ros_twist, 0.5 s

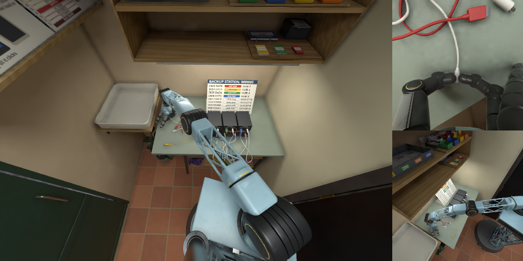R 700 673 7, -3 1 -100, -87 49 3, 3, tips 0 -15 159, 30 121 160, 0 11 161, -30 126 155. Base. Camera 8 224 999, 53 16 -83, 28 -96 0

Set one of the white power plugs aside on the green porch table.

twist: {linear: {x: 0.000, y: 0.000, z: 0.000}, angular: {x: 0.00, y: 0.00, z: 0.00}}
gripper: {position: 0.007}
thumb: {thumb_x: 0.000, thumb_y: -0.028, thumb_z: 0.014}
index: {index_x: 0.000, index_y: -0.006, index_z: 0.006}
middle: {middle_x: 0.000, middle_y: 0.040, middle_z: 0.022}
ring: {ring_x: 0.000, ring_y: 0.000, ring_z: 0.000}
cmd_vel: {linear: {x: 0.000, y: 0.000}, angular: {z: 0.000}}
